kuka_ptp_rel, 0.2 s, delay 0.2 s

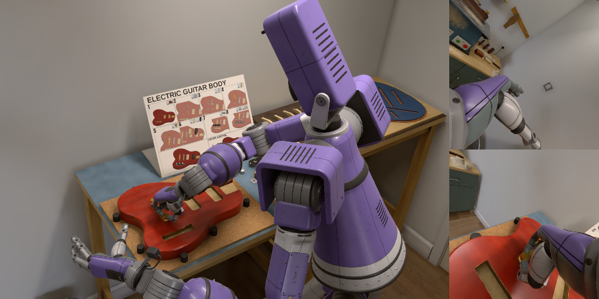R joints 72 6 -82 90 18 -91 87, 474 89 64, 0 1 -100, 99 -13 0, 5, tips 17 32 106, 19 60 107, 6 45 63, -10 42 56. L joints 6 26 48 115 83 -51 55, 430 432 309, 72 -70 0, -69 -71 12, 96, tips 15 12 123, 21 -106 124, 4 -106 125, -13 -107 122. Torso joints 490. Base. Camera -185 1080 1181, 35 -74 -58, -89 -46 5

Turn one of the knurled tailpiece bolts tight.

R: PTP_REL {A1 3.09, A2 -4.98, A3 -2.35, A4 -8.94, A5 6.81, A6 -4.35, A7 13.71}
R: GRIP(0.0)
L: PTP_REL {A1 -0.10, A2 -0.09, A3 0.01, A4 0.06, A5 -0.01, A6 0.00, A7 -0.06}
